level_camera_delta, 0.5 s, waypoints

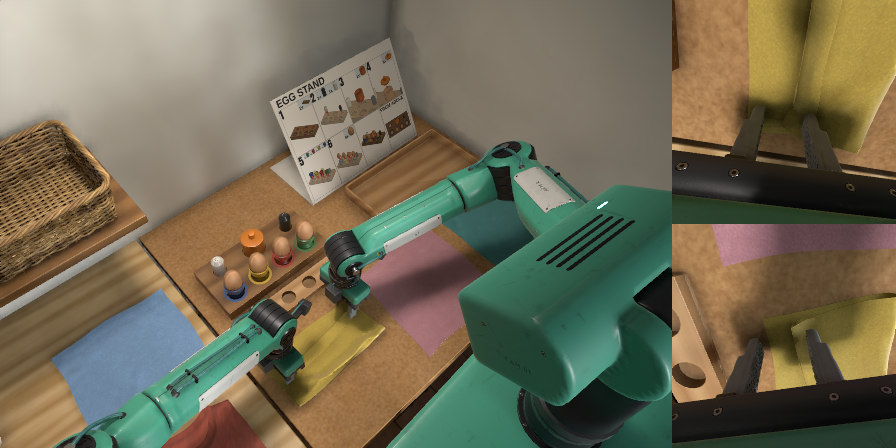R 25 1050 589, 0 100 0, 70 0 -72, 44. L -109 1054 434, 1 100 -1, 69 -1 -72, 38. Base. Camera 1070, 1 79 62, 100 -1 0

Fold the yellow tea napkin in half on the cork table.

R488501513500500500488 L484500517500500500493
